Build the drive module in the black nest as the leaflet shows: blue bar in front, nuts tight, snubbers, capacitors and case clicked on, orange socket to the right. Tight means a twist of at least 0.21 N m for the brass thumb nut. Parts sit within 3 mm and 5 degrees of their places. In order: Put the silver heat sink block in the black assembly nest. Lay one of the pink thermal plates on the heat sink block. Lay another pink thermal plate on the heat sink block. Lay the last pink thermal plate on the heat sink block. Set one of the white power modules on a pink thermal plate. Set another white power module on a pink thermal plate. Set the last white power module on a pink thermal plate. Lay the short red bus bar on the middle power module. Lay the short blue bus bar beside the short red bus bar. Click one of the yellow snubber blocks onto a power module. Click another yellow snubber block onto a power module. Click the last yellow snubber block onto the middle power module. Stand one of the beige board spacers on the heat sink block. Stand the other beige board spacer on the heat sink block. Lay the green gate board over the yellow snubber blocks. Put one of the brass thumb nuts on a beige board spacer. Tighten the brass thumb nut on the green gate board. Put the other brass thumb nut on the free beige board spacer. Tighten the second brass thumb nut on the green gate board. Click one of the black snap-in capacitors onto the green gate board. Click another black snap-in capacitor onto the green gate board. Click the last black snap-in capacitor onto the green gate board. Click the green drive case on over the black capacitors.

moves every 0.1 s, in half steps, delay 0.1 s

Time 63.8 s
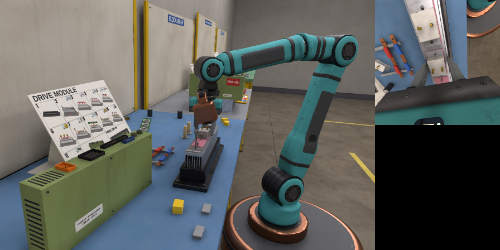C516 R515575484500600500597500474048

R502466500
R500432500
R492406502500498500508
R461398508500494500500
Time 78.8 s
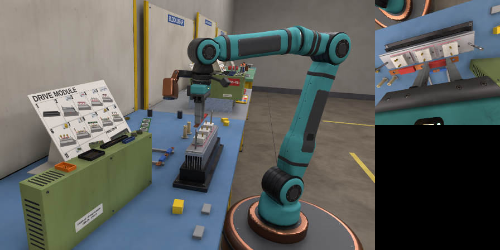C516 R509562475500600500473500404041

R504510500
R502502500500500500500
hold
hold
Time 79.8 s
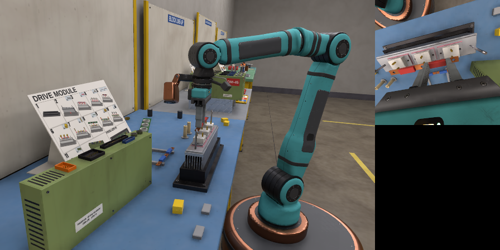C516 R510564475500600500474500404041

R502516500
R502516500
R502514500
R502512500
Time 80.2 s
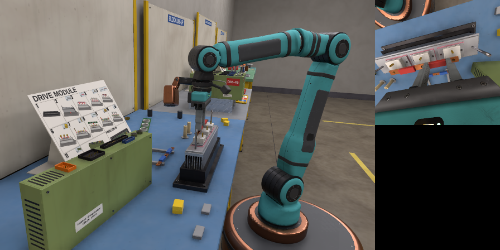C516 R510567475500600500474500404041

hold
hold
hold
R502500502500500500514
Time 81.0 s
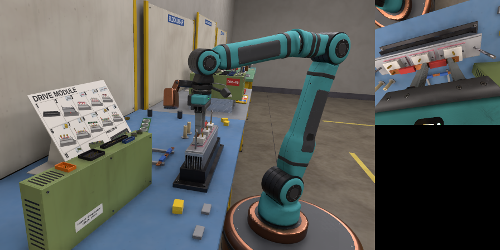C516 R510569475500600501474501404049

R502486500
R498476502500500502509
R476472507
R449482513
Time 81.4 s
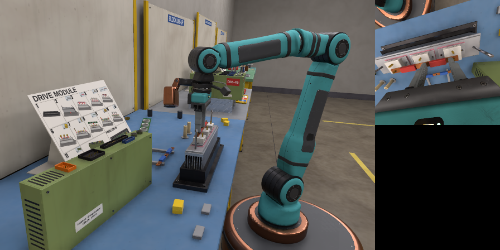C516 R509566475500600501474501404058

R425514522
R410546525
R406570527500500500500
R406580527
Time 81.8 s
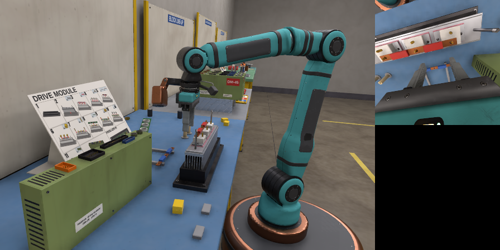C516 R496571478500600501474500404058

R410582527
R416580525
R431572520
R447562515
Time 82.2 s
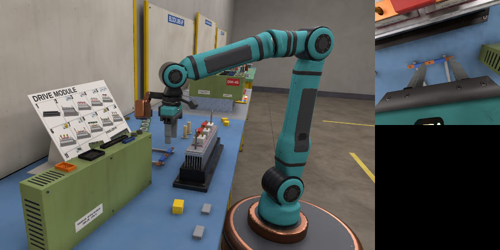C516 R481584482500600500474501404058

R467546510
R484532505
R494518504
R500508502500498500500
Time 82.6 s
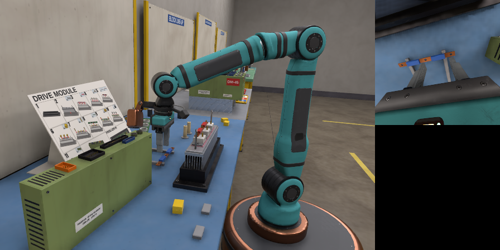C516 R477591483500600501474501404058

hold
hold
hold
R502506500
R502518498
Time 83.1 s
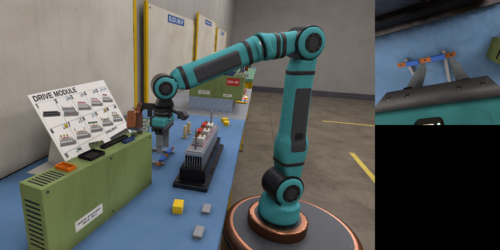C516 R477591483500600501475501403058

R502534498
R502544498498500502500
R502540500
R502530500
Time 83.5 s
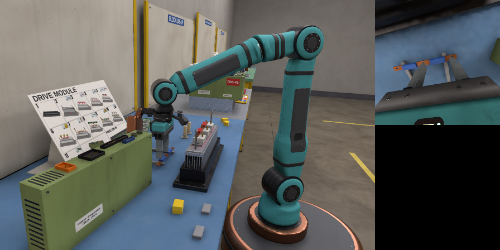C516 R477598483500600500475500403058

hold
R502506500
hold
R502498500500500500460
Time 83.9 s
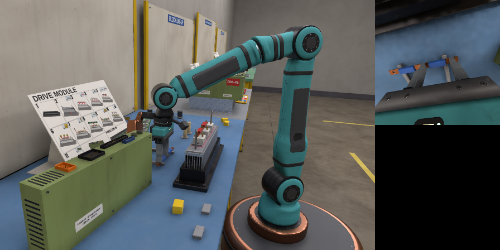C516 R477600483499600500475500403058

R502498500500500500460
R502498500500500500460
R502498502500500500490
R502498502500500500490
R502498502500500500490
hold
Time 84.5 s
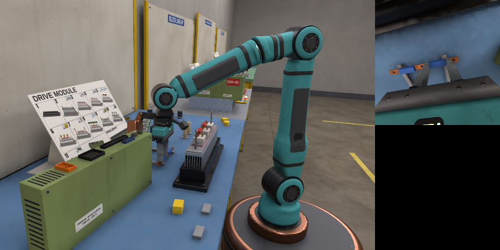C516 R477600483500600500475500403041

R502498500
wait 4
R502484500
R504464500
R508430500
R514400499
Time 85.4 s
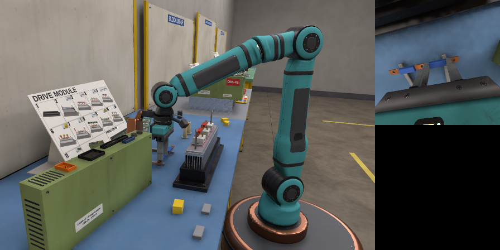C516 R477596483500600500475500403041

R528376494
R545370489
R567374484
R585384479
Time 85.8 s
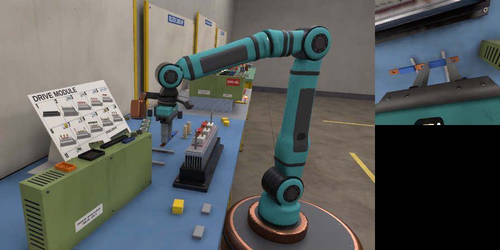C516 R483576481499600500475500403041

R602398474500502498500
R614410471
R620424469
R620442471
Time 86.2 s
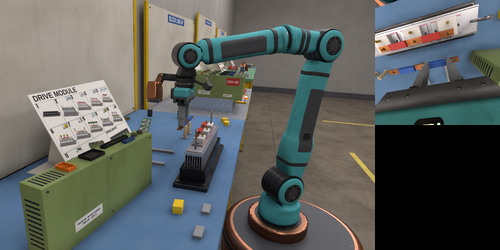C516 R500561477499600500474500404041

R602478476
R575512482
R545534489
R520534493
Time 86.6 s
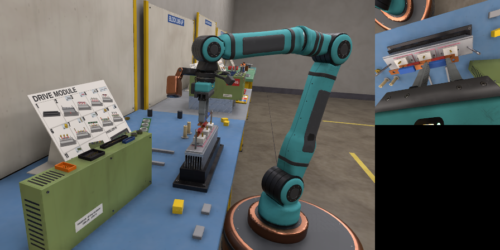C516 R513560474500600500474500404041

R508522496
hold
hold
hold
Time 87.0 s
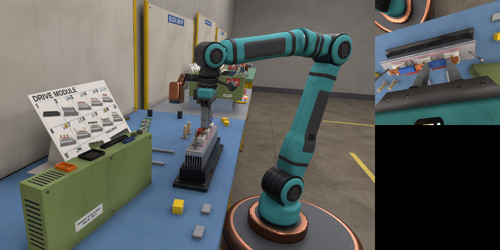C516 R514563473500600500474500404041

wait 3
R504504500
R504508502502500502500
R504514502
R502514500
R502514500
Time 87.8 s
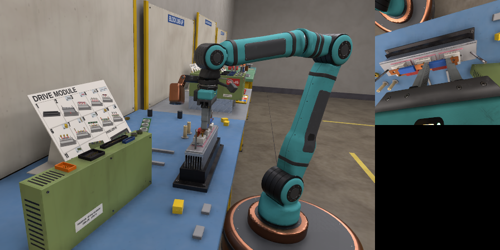C516 R514565473499600500474500404041

R502514500
R502514500
R502512500
R502508500
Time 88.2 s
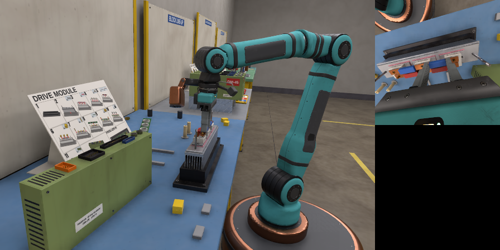C516 R514568473499600500474500404041

hold
hold
R502500500500500500515
R502500500500500500508
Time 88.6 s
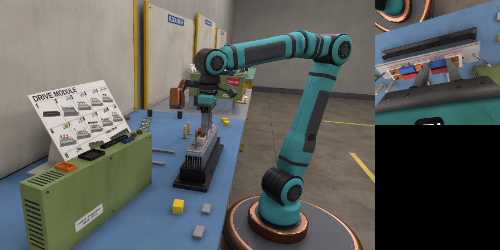C516 R514568473499600500474500404042

hold
hold
R502496500
R502482502
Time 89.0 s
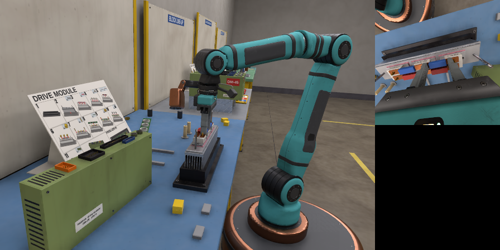C516 R514569473499600500474500404049

R504464504
R507432516
R512408535500502500507
R520404569500506500500
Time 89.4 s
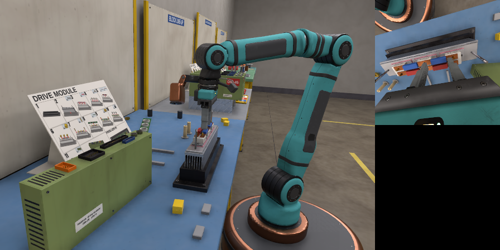C516 R515560475499600500474500404053

R528416600500508500500
R535444624500510500500
R540468637502510500500
R542492643502514500500
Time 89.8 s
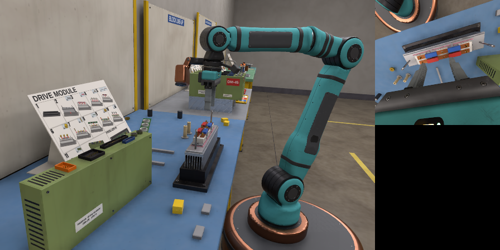C516 R519549493499600499469499405056

R542506645502516498500
R540516645502518498500
R538518642502520500500
R538520638502522500500
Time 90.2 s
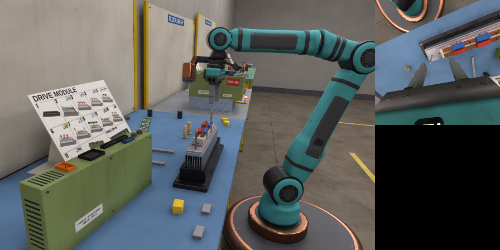C516 R526551516500600499460499408056

R538520636504524500500
R538520634504524500500
R536520634504524500500
R536522634502526500500
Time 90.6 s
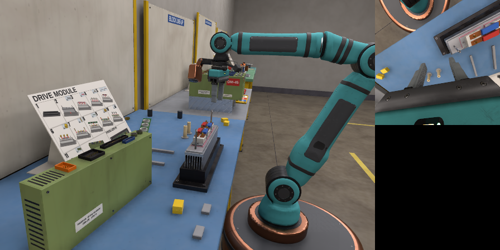C516 R531554537499600499448499414056

R536522636502526498500
R538522638502526498500
R540522643504526498500
R540522647504528500500
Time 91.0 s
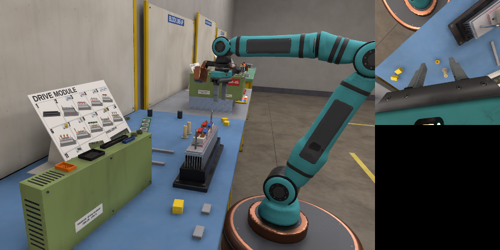C516 R537557559499600499436499423056

R541522649504528498500
R539522649502528498500
R541522649502528498500
R542522647502528498500
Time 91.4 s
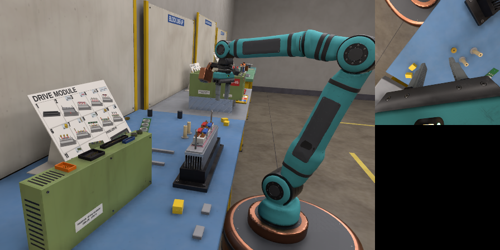C516 R543561582499600499425499434056

R541524649502526498500
R542526647502526498500
R540530647502524500500
R540538643502522500500
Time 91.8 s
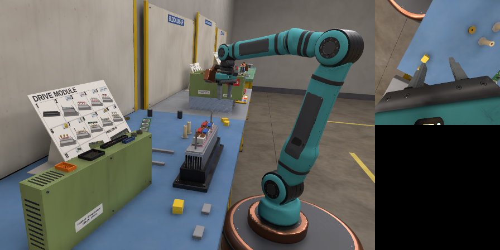C516 R549565606499600499416499446056

R538550638502518500500
R537568628502516498500
R531586614502514498500
R527598590502512498500
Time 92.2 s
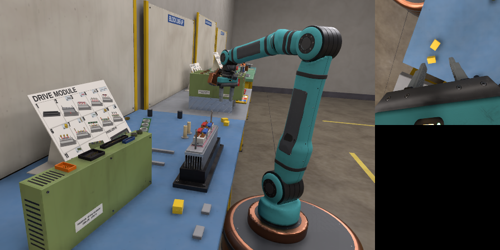C516 R555574627499600499411499454056

R518598563502510498500
R510586537502508500500
R505564518
R504542506
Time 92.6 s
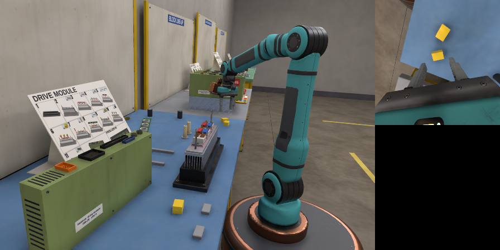C516 R557588635499600500409499458056

R502520500
hold
hold
hold
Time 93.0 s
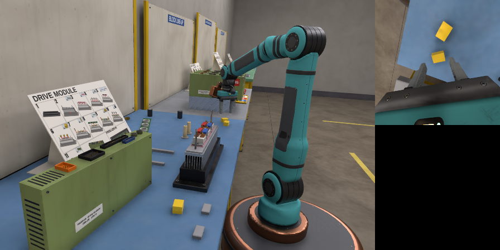C516 R557592636499600500409499459056

hold
hold
hold
R500498496
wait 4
R498510496500502498500
R496526496
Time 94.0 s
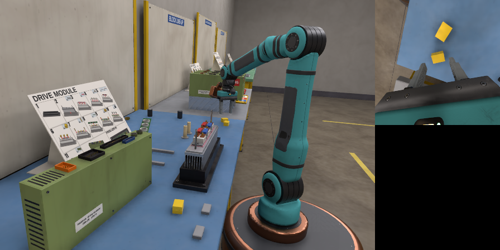C516 R557592635499600500409499459056

R496546496
R498558496
R500552496
R502540496
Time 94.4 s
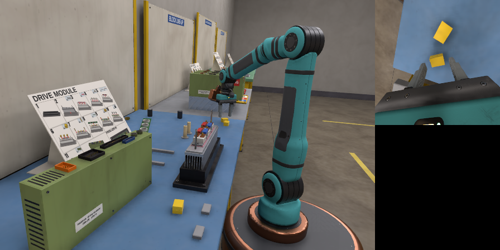C516 R556599635500600500409500460056

R502522498
hold
hold
hold
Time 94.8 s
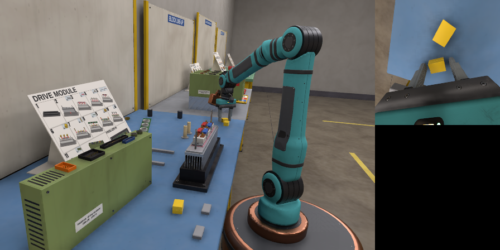C516 R556603635500600500409500460056

R500496498500500500460
R500496498500500500460
R500496498500500500460
R502498498500500500490
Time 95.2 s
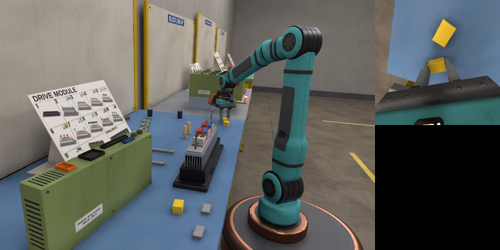C516 R556603635500600500409500460035

R502498498500500500490
R502498498500500500490
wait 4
R500484498
R500466496
R497434486
R494408470500502500500
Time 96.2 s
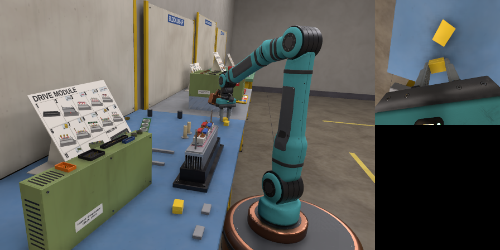C516 R556601635500600500409500460035

R485396441500504500500
R477400415500508500500
R470416390500510500500
R467432376500512500500
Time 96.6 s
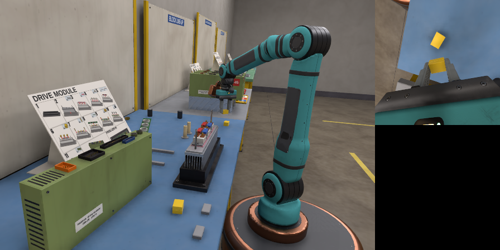C516 R553585626501600500408501462035

R466446368500514500500
R464452366500518502500
R464458364498520502500
R464458364498522502500
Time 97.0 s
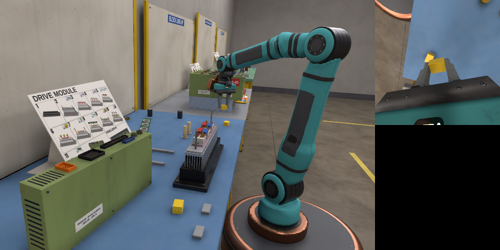C516 R548577605501600501405501470035

R464460362498524500500
R462460362498526500500
R462460362498526502500
R462460364498526502500
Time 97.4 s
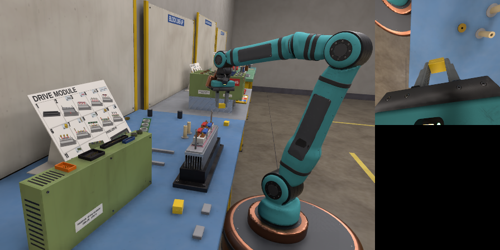C516 R541570583501600501402501483035

R464460364498528502500
R464460364498528500500
R464460362498528502500
R462460362498526502500
